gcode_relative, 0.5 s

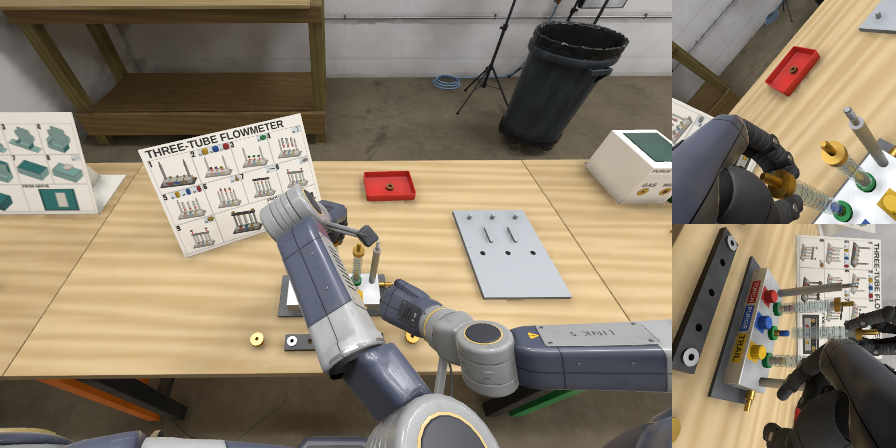R 388 -135 133, 56 -25 -79, 41 91 0, 13, tips 15 27 124, 15 67 126, 7 44 74, -10 40 66, -21 39 59. L 502 3 193, 3 -1 -100, -94 33 -4, 12, tips 15 -31 124, 23 -59 125, 6 -59 125, -10 -43 56, -22 -42 51. Base. Head 0 49. Camera 112 -2 700, 66 0 -75, 0 -100 0

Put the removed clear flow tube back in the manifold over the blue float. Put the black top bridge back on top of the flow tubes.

T1 G91 G1 X0.0 Y0.0 Z0.0 A0.0 B0.0 C0.0 S12.4
T2 G91 G1 X-1.0 Y0.1 Z-11.6 A0.0 B0.0 C0.0 S0.0
